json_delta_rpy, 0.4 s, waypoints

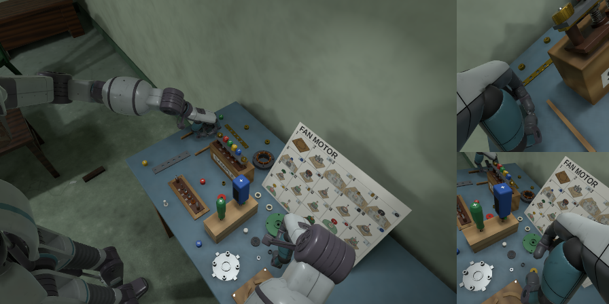R 535 -384 228, -30 7 -95, 76 62 -20, 15, tips 24 33 133, 26 83 135, 8 54 93. L 660 221 31, 1 0 -100, -98 18 -1, 0, tips 24 -43 133, 27 -71 135, 9 -54 87. Base. Camera 286 -554 999, 32 53 -79, 84 -55 -2

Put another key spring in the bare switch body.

{"right": {"position": {"x": -0.3, "y": -0.2, "z": -0.2}, "thumb": {"thumb_x": -0.3, "thumb_y": -0.8, "thumb_z": -0.4}, "index": {"index_x": -0.1, "index_y": 0.1, "index_z": 0.1}, "middle": {"middle_x": 0.8, "middle_y": 0.2, "middle_z": -0.1}}, "left": {"position": {"x": -123.8, "y": -63.0, "z": 41.7}, "rotation": {"roll": 0.1, "pitch": -1.5, "yaw": 7.2}, "thumb": {"thumb_x": 0.1, "thumb_y": -1.1, "thumb_z": -0.9}, "index": {"index_x": 0.1, "index_y": 1.8, "index_z": -1.0}, "middle": {"middle_x": 0.0, "middle_y": 0.1, "middle_z": 0.4}}, "base": {"forward": 0.0, "left": -0.1, "turn_left": 0.0}}
